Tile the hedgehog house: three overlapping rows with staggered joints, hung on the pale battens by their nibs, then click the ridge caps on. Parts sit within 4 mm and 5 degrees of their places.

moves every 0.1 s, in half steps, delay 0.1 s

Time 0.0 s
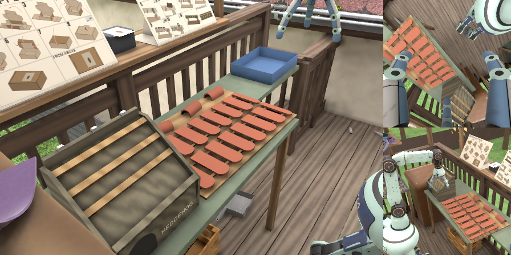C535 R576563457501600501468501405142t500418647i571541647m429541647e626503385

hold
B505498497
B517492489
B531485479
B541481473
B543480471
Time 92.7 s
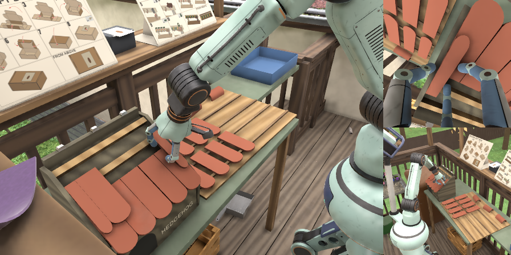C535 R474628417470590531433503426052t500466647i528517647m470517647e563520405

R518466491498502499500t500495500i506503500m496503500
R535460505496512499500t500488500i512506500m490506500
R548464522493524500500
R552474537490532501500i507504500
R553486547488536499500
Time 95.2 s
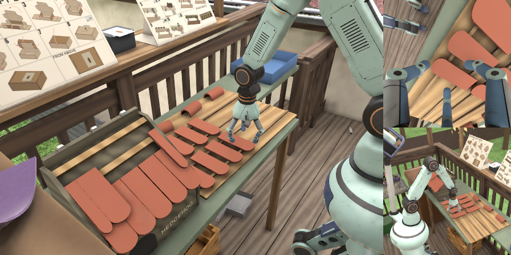C535 R542663472500600501423499564076t500454647i540523647m460523647e571524440

R516516516497512501500
hold
R500500500
hold
hold
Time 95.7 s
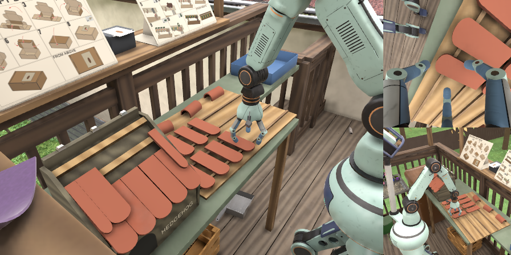C535 R544665474500600500427500568076t500454647i540523647m460523647e571525443

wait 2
R497516501
R496532502
R495538504500498500500
R495536504t500506500i495497500m505497500
R499530502t500502500i498499500m502499500
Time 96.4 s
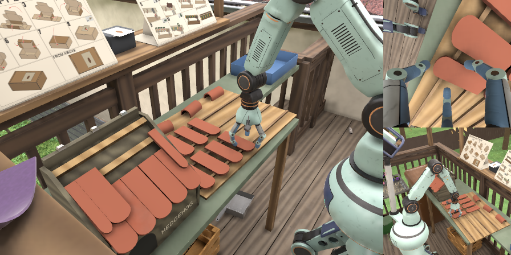C535 R544670475500600500426500567076t500454647i540523647m460523647e568529446

R500522500t500507499i491495499m509495499
R500512500t500506500i495498500m505497500
Ri499500500m501500500
Rt500505499i493496499m507496499
Rt500511497i485491496m515492496
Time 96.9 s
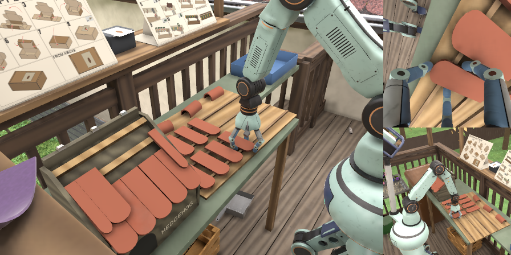C535 R544675475500600500426500567065t500460647i536521647m465520647e565532448

R500498500t500516495i479488493m522488493
R500482500t500515496
R498460499m520489493
R490438486502500501500
R480424472503500502500
R465424455506498506500
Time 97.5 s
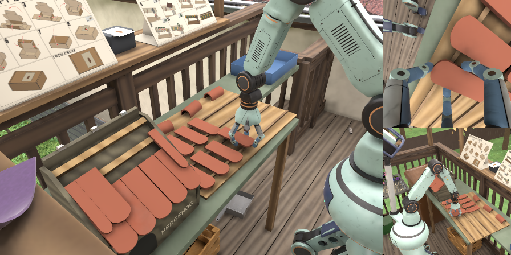C535 R543667474499600500426499567062t500462646i535520646m466519646e569527444

R452430439508498510500
R448434431509500511500
R449438432508500510500
R448438431508498510500
R448438431508498510500i479490493m520490493
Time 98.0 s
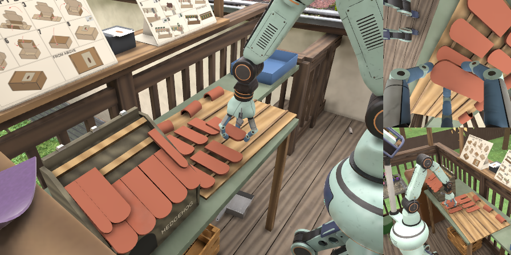C535 R530648458492599508426488566062t500462646i535519646m466519646e577515426

R448438431507498512500
R449438432507500512500
R448440431508500510500
R444442429508498510500
R440446428508498510500
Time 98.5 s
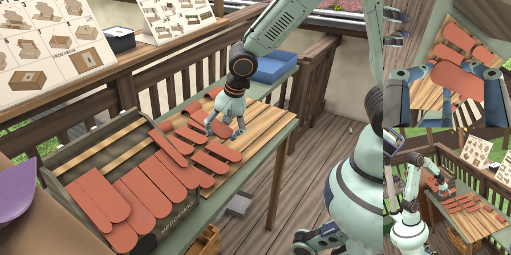C535 R516632440482597516427476564062t500462646i535520646m466519646e586509414

R438456427506500509500i479490494m521491494
R434466427504500508500
R429476426503498507500
R427488426501498506500
R425498425502500504500
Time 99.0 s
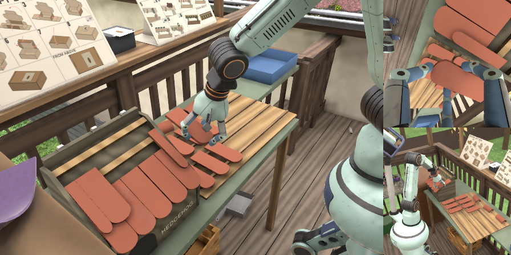C535 R496620418475594521428467561062t500462646i535520646m466520646e580510407

R424506427502500504500
R429512433
R452522453501498503500
R475528476
R491520492
